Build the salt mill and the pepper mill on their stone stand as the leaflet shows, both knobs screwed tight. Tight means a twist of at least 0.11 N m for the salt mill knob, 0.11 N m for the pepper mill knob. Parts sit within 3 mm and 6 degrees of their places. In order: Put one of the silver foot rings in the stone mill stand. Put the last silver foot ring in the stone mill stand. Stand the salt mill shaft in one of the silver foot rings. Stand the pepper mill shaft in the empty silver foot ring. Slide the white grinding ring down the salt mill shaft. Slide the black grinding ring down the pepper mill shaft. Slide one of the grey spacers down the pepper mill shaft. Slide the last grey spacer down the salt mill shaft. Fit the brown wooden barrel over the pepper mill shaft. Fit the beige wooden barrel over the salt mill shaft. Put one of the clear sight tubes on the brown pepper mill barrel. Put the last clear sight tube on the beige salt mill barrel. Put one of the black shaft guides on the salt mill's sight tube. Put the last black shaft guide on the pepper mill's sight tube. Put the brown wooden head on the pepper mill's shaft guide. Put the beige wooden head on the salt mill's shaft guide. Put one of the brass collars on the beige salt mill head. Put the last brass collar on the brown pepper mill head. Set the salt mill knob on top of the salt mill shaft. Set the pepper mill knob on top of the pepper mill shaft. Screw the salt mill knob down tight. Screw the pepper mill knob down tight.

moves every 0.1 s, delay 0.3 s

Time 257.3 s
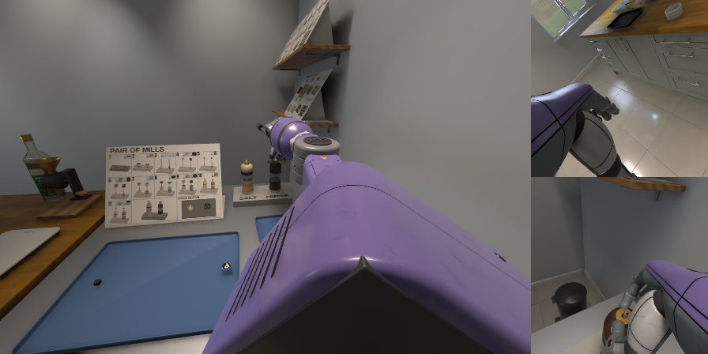C523 R512572453468590528568501574007t518531606i518563608m507544567r490541560e529534348 L409555123500600500596500471096t515512623i521394624m504394625r487393622e475564106 E427524

Rt500501501i500498501m500500501
Rt501497508i498507510m500500502r500500501
R500501500t499481517i497524517m500499504r500500502
Rt498466516i497537515m500499505r500499504
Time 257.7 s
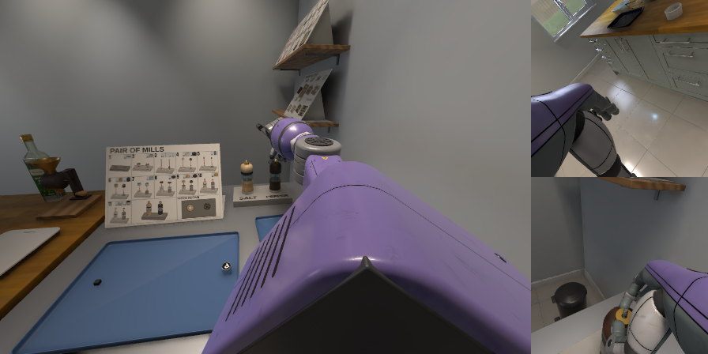C523 R512572453468590528568501574007t518531606i518563608m507544567r490541560e530534348 L409555123500600500596500471096t515512623i521394624m504394625r487393622e475564106 E427524

Rt499466509i497539510m500500505r500499505
Rt499477501i498533503
Rt499488498i500512498
Rt498494499i501505499
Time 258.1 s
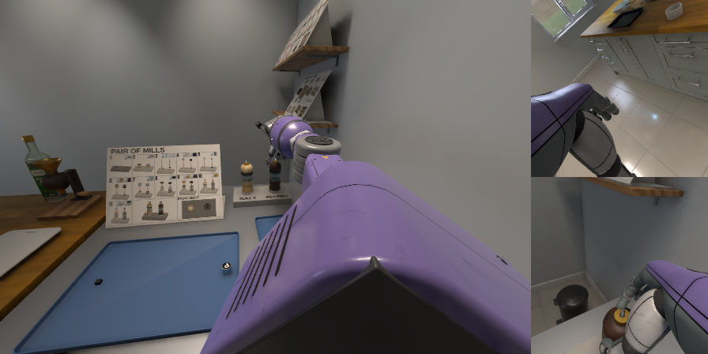C523 R512570454468590529568500574052t517501625i515592626m507543573r490540564e529534349 L409555123500600501596500471096t515512623i521394624m504394625r487393622e475564107 E427524

hold
Rt499498500
R500500501t500506501i500493501
R501496500t500511501i499486501
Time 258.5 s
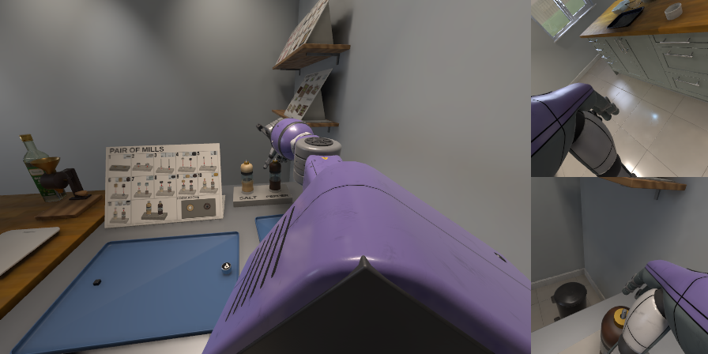C523 R512573453468590528568501574070t515489623i515604624m507544574r490540566e530534348 L409555123500600500596500471096t515512623i521394624m504394625r487393622e475564106 E427524

R503490497t500514501i499484501
R505485495t500511501i500486501
R507484494t500506499i500486500
R509488492t500504498i500488500
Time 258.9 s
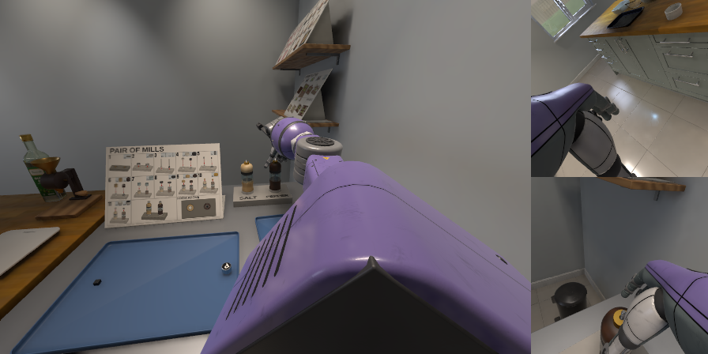C523 R513571453468590528568501574056t515497625i515592625m507544574r490540566e531534348 L409555123500600500596500471096t515512623i521394624m504394625r487393622e475564106 E427524

R513493488500499500500t500508500i500489500
R519498479t500511500i500495500
R525500470500498500500t500511500i500496500e542535485
R530503462500496501500t500510500e546539478
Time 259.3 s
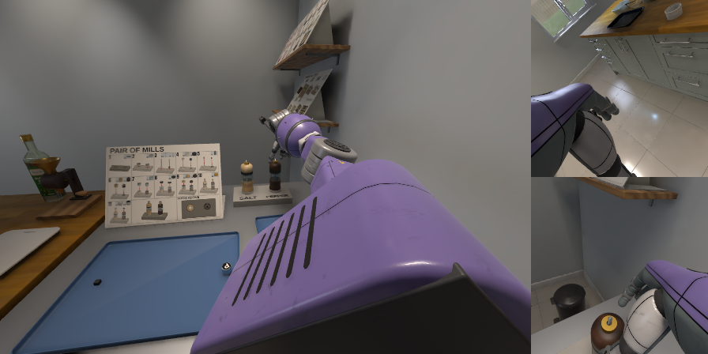C523 R517565449468590528567501574039t515506624i515577625m507544574r490540566e539538346 L409555123500600500596500471096t515512623i521394624m504394625r487393622e475564106 E427524

R532506458501495501500t500499500i500496500e543539474
R532510455501493501500t501503499i501492499m500500497r500500498e540540469
R530511455500491501500t500503500i500501500m499500500r500500501e536535466
R529512455500490501500i500499500r499500500
